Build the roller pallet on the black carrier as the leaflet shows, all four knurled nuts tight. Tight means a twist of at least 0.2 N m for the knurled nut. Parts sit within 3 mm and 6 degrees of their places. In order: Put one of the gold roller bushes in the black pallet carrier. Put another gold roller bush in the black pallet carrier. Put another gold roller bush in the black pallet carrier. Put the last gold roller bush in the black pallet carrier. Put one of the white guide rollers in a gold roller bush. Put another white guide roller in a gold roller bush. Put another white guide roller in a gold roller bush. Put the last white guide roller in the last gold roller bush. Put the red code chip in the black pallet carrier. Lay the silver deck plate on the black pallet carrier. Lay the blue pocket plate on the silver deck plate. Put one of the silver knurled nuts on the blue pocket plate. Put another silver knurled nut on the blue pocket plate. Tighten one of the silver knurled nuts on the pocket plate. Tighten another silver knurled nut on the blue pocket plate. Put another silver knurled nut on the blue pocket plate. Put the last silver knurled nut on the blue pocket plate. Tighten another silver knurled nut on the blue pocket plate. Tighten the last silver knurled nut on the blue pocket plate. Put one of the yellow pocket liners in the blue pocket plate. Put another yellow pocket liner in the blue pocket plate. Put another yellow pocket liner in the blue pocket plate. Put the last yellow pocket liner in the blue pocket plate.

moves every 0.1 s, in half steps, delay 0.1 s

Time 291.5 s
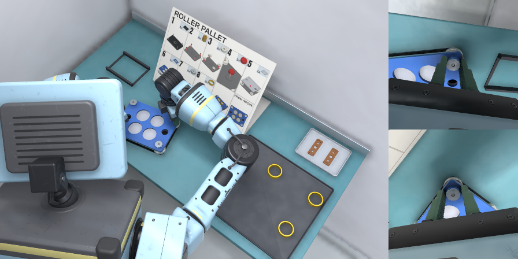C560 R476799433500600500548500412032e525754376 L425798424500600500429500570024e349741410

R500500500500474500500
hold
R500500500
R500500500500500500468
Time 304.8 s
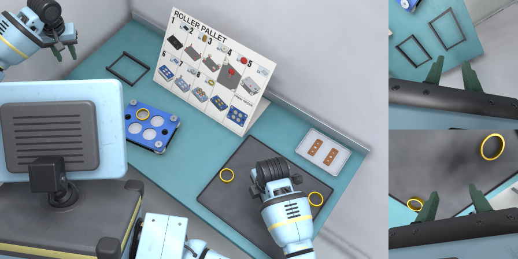C560 R546788351500600500533500405059e553742275 L390747461500600500401500485036e344717405

R574516438e468504441
R562540451
R541554468500500500500
R518552485
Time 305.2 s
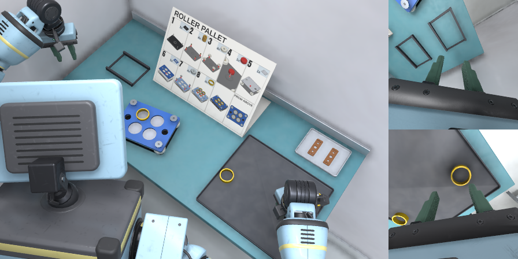C560 R563793336500600500533500405059e545741262 L390747461500600500401500485036e344717405

R505536497
hold
hold
hold
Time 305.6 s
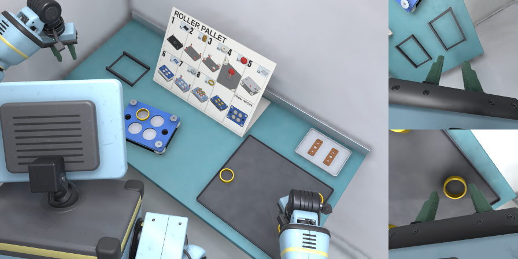C560 R564799335500600500533500406059e545741261 L390747461500600500401500485036e344717405

R501512496
R501522494
R501522494
R500516498
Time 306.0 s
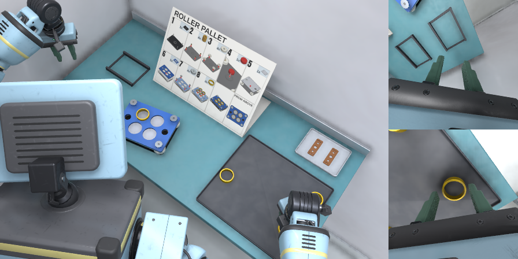C560 R564802334500600500533500406059e545741261 L390747461500600500401500485036e344717405

R500510500
hold
hold
hold
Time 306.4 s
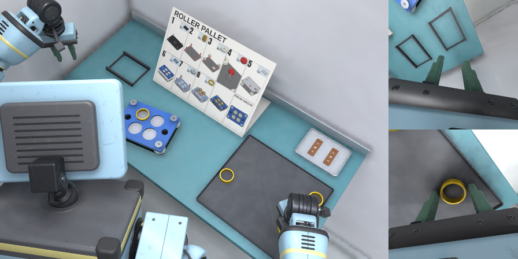C560 R564804334500600500533500406059e544741261 L390747461500600500401500485036e344717405

R500500500500502500460
R500500500500502500460e500508500
R500500500500500500460
R500500500500500500490
R500488500500500500490
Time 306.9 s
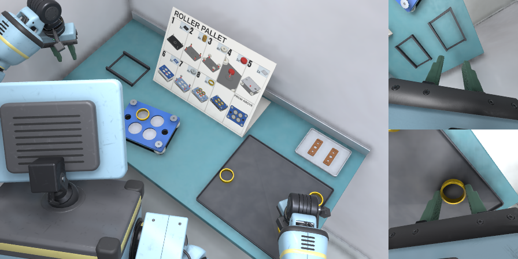C560 R564804334500600500532500405046e544742261 L390747461500600500401500485036e344717405

R500466500500500500490
R491442507
R475424517
R453434533e517504523
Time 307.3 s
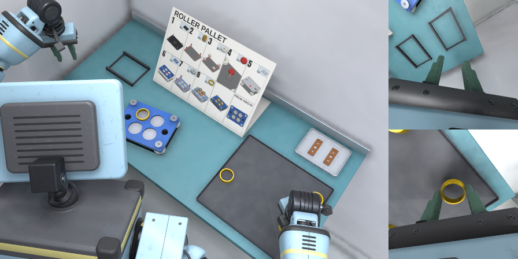C560 R564797335500600500532500405046e544741261 L390747461500600500401500485036e344717405

R430462552e528508543
R416486562e534504558
R412498564e536506572
R411500566500498500500
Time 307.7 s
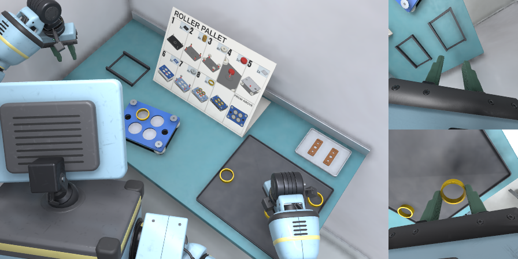C560 R548788347500600500532500405046e552742273 L390747461500600500401500485036e344717405

R411498566
R411498566
R412500564
R411500566
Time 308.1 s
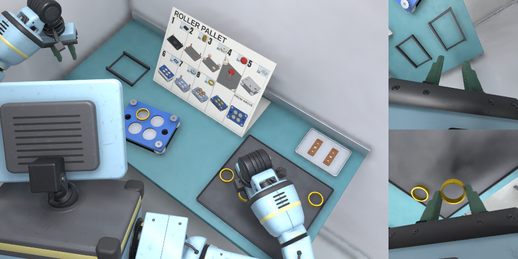C560 R529788362500600500533500405046e559744295 L390747461500600500401500485036e344717405

R411500566500500500500
R411500566
R411500566e487512629
R413500566e475508626
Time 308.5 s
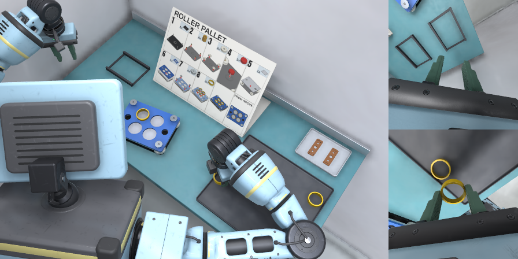C560 R512788375500600500532500405046e559747316 L390747461500600500401500485036e344717405

R413498566e466506620
R411498566e454506619
R411500566e443504615
R413500566e438502604
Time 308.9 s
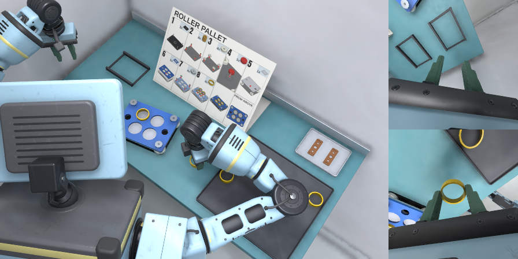C560 R491788391500600500532500405046e549749350 L390747461500600500401500485036e344717405

R413498566
R411498566
R411500568
R413502566
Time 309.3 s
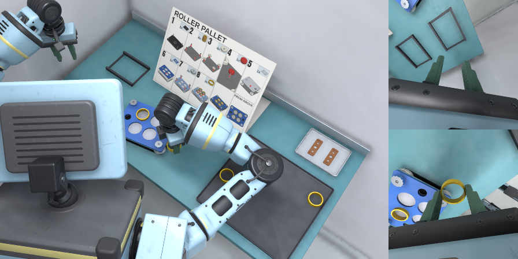C560 R474788404500600500532500405046e538749365 L390747461500600500401500485036e344717405

R416506564
R432512553
R457522534
R479524517e484504510
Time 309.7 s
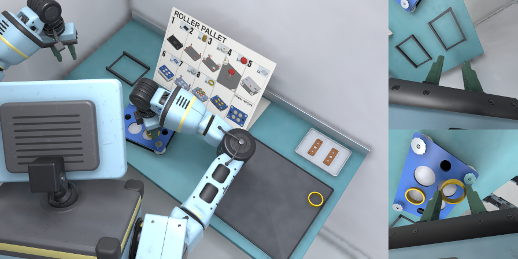C560 R457789417500600499532499405046e521749379 L390747461500600500401500485036e344717405

hold
hold
hold
R500500500
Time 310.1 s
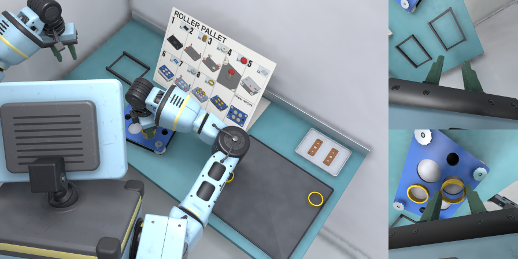C560 R454792419500600500532500405046e519750381 L390747461500600500401500485036e344717405

R500508500
R500520500
R500526500
R500522500
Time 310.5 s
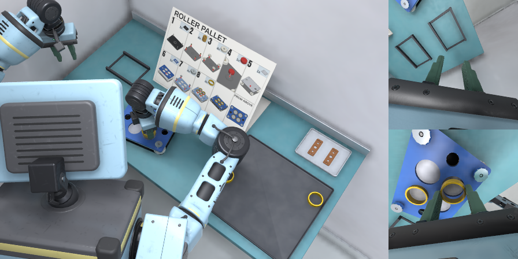C560 R454795419500600500532500405046e519751380 L390747461500600500401500485036e344717405

R500520500
R500518500
R500512500
hold
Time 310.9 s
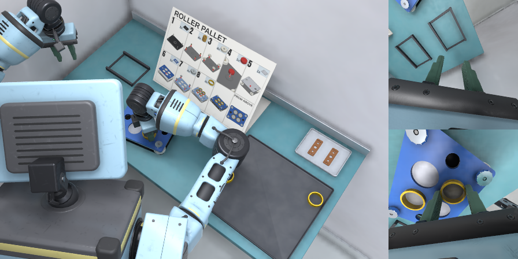C560 R454799419500600500533500405046e519753380 L390747461500600500401500485036e344717405

hold
R500502500498500498513
hold
R500502500500500500500
hold
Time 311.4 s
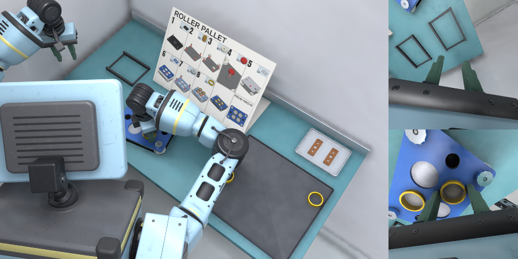C560 R454799419501600499532499405059e519754380 L390747461500600500401500485036e344717405

R500496500
R500480500
R505460497500502500500
R524448485500506500500
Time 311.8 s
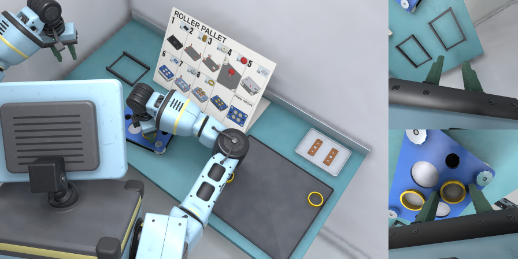C560 R454796419500600500532500405059e519752380 L390747461500600500401500485036e344717405

R549448473500510500500
R568468462500514500500
R580488453500516500500e573492444
R586500450498516500500
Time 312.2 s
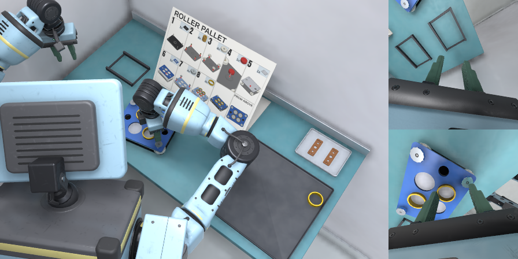C560 R463788414500600500526500403059e527749375 L390747461500600500401500485036e344717405

R587500448498516500500
R587502448498518500500
R586502450500518500500
R586500450500516500500
